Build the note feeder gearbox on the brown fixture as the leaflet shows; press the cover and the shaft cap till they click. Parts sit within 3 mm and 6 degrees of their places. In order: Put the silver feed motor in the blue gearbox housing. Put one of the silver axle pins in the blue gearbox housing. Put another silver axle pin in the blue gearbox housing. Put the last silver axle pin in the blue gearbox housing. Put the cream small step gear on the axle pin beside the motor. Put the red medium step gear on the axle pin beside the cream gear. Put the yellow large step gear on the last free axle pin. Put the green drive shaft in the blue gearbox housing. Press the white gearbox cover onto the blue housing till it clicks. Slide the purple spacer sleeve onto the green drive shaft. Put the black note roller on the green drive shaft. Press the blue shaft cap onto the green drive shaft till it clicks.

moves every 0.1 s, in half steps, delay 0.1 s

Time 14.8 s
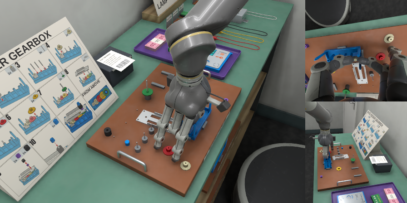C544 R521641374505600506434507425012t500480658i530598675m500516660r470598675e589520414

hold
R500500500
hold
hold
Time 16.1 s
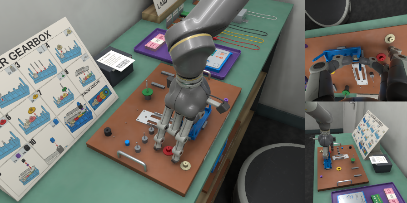C544 R521641374505600506434507425018t500478658i530602673m500519660r470602673e589520414

R500464500i500514490r500514490
R498450499499504498500i500511491r500511491
R493446498498508499500t500501500i500510491r500510491
R483458492493520496500t500503499i500505496m500497499r500505496
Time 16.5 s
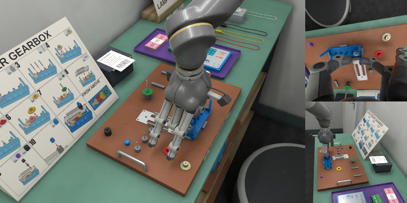C544 R520633374505600505433507426018t500478658i530619662m500519660r470619662e593517414

R476476488488532493500t500503500i500504496m500498500r500504497
R465492487483544492500t500501499i500501499m500498499r500501500
R458498485479554492500t500501501i500501499m500499501r500501499
R456502484476558495500t500501499i500500501m500498499r500499500
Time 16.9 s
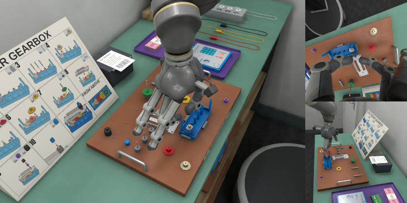C544 R514628371509599492415504448014t500480657i530624657m500517659r470624658e589521417

R454506484474560497500t500503499i500496504m500495498r500496503e484520530
R456510484475558501500t500501500i500501500m500500501r500501499e490514530
R456512484476558503500i500501499m500501501
R457514481474560505500
